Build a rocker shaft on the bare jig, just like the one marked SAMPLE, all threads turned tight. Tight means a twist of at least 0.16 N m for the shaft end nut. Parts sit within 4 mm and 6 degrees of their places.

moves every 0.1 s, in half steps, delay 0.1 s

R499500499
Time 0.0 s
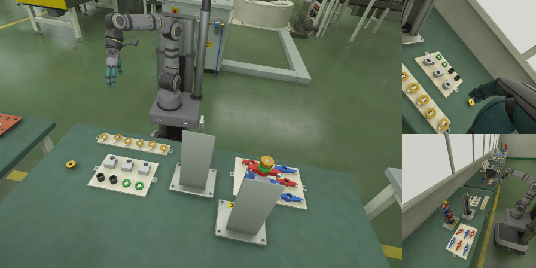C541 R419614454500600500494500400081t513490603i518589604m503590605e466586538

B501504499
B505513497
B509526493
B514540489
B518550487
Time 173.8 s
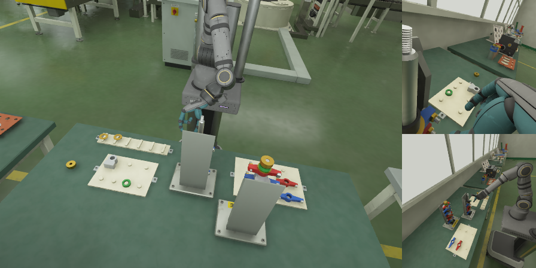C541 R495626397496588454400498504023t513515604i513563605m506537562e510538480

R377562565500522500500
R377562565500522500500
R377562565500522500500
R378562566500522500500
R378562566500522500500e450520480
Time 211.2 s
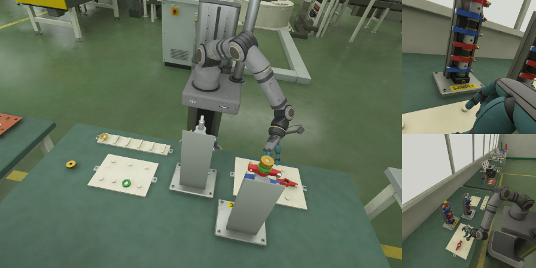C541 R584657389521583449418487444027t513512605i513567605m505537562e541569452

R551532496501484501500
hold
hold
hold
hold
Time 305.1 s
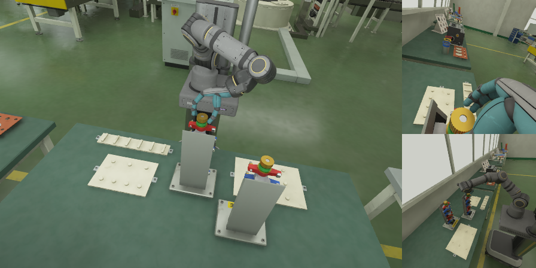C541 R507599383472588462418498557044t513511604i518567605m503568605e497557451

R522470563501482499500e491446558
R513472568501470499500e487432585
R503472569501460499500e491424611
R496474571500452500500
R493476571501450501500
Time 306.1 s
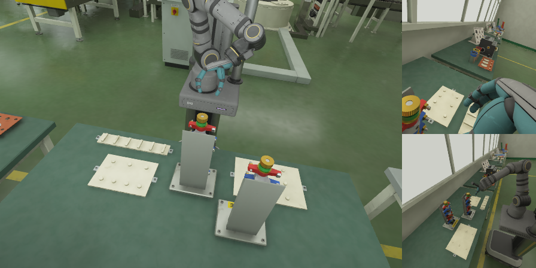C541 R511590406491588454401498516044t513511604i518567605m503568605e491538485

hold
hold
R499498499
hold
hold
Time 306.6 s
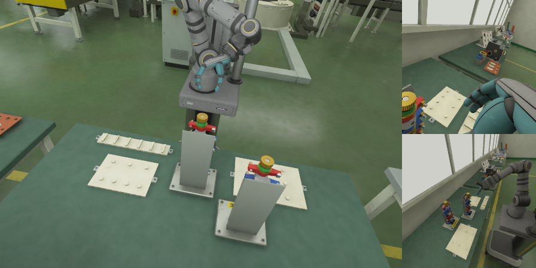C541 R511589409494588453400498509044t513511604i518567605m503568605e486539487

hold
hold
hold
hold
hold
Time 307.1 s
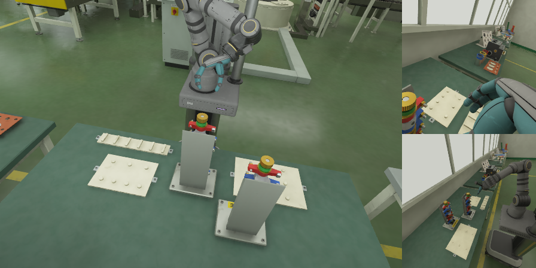C541 R511588409494588453400498509044t513511604i518567605m503568605e486539487

hold
hold
hold
hold
hold
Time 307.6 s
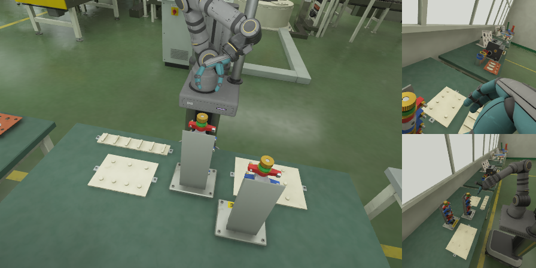C541 R511588409494588453400498509044t513511604i518567605m503568605e486539487

done
